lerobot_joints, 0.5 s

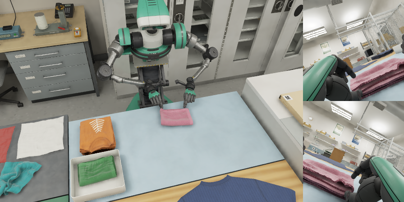R joints 86 36 -114 118 -34 -82 124, 546 -16 841, 78 25 -57, 60 -6 80, 18, tips 15 24 125, 16 70 125, 7 43 74, -10 40 66, -21 39 60. L joints 24 59 -43 120 -57 -29 119, 560 145 841, 73 -38 -57, -60 6 -80, 17, tips 15 -24 125, 15 -69 126, 6 -44 75, -10 -40 66, -21 -39 59. Torso joints 174. Base. Camera 1677 -273 2077, -69 11 -71, 17 99 -1
{"right_j1.pos": 85.8, "right_j2.pos": 36.3, "right_j3.pos": -113.9, "right_j4.pos": 117.9, "right_j5.pos": -34.3, "right_j6.pos": -82.0, "right_j7.pos": 123.5, "right_grip.pos": 19, "right_thumb_x.pos": 15.1, "right_thumb_y.pos": 23.6, "right_thumb_z.pos": 124.6, "right_index_x.pos": 15.5, "right_index_y.pos": 69.9, "right_index_z.pos": 125.3, "right_middle_x.pos": 6.5, "right_middle_y.pos": 43.3, "right_middle_z.pos": 74.1, "right_ring_x.pos": -9.8, "right_ring_y.pos": 40.3, "right_ring_z.pos": 65.7, "right_little_x.pos": -21.4, "right_little_y.pos": 39.0, "right_little_z.pos": 59.6, "left_j1.pos": 24.1, "left_j2.pos": 59.4, "left_j3.pos": -43.4, "left_j4.pos": 119.8, "left_j5.pos": -57.4, "left_j6.pos": -29.0, "left_j7.pos": 119.0, "left_grip.pos": 18, "left_thumb_x.pos": 14.9, "left_thumb_y.pos": -24.0, "left_thumb_z.pos": 124.7, "left_index_x.pos": 15.0, "left_index_y.pos": -69.2, "left_index_z.pos": 125.6, "left_middle_x.pos": 5.8, "left_middle_y.pos": -43.5, "left_middle_z.pos": 74.6, "left_ring_x.pos": -9.8, "left_ring_y.pos": -40.4, "left_ring_z.pos": 65.8, "left_little_x.pos": -21.1, "left_little_y.pos": -39.2, "left_little_z.pos": 59.4, "t1.pos": 174.1, "forward.pos": 0.0, "left.pos": 0.0, "turn_left.pos": 0.0}

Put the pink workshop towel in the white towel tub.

{"right_j1.pos": 86.5, "right_j2.pos": 37.4, "right_j3.pos": -112.9, "right_j4.pos": 121.1, "right_j5.pos": -30.3, "right_j6.pos": -81.8, "right_j7.pos": 121.9, "right_grip.pos": 25, "right_thumb_x.pos": 15.1, "right_thumb_y.pos": 19.6, "right_thumb_z.pos": 124.6, "right_index_x.pos": 15.5, "right_index_y.pos": 73.6, "right_index_z.pos": 125.3, "right_middle_x.pos": 6.5, "right_middle_y.pos": 43.2, "right_middle_z.pos": 74.1, "right_ring_x.pos": -9.8, "right_ring_y.pos": 40.2, "right_ring_z.pos": 65.4, "right_little_x.pos": -20.9, "right_little_y.pos": 39.1, "right_little_z.pos": 59.6, "left_j1.pos": 25.6, "left_j2.pos": 63.0, "left_j3.pos": -44.8, "left_j4.pos": 123.4, "left_j5.pos": -47.5, "left_j6.pos": -30.5, "left_j7.pos": 113.7, "left_grip.pos": 25, "left_thumb_x.pos": 14.8, "left_thumb_y.pos": -19.7, "left_thumb_z.pos": 124.7, "left_index_x.pos": 15.1, "left_index_y.pos": -73.7, "left_index_z.pos": 125.6, "left_middle_x.pos": 5.7, "left_middle_y.pos": -43.4, "left_middle_z.pos": 74.6, "left_ring_x.pos": -9.8, "left_ring_y.pos": -40.4, "left_ring_z.pos": 65.9, "left_little_x.pos": -21.6, "left_little_y.pos": -39.3, "left_little_z.pos": 59.3, "t1.pos": 174.9, "forward.pos": 0.1, "left.pos": 0.0, "turn_left.pos": 0.0}
